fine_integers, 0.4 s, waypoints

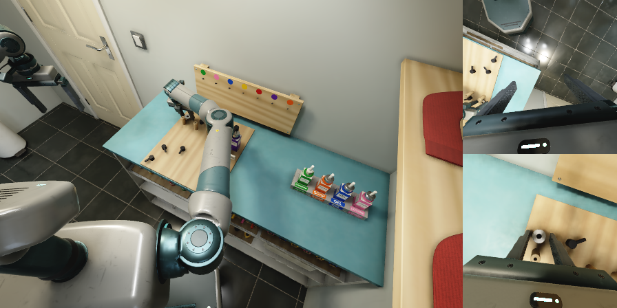R 841 -154 27, 27 -12 -96, -40 -92 0, 52. L 640 291 306, 0 0 -100, 0 100 0, 128. Base. Camera -26 -279 894, 56 -9 -82, -11 -99 4
84076,-15414,2703,29834,-6165,4433,5195,64028,29054,30647,16,-31395,20,12800,0,0,0

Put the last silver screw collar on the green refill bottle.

84046,-15355,2986,29817,-6255,4370,2776,64029,29006,30651,15,-31405,8,12800,-31,3,10
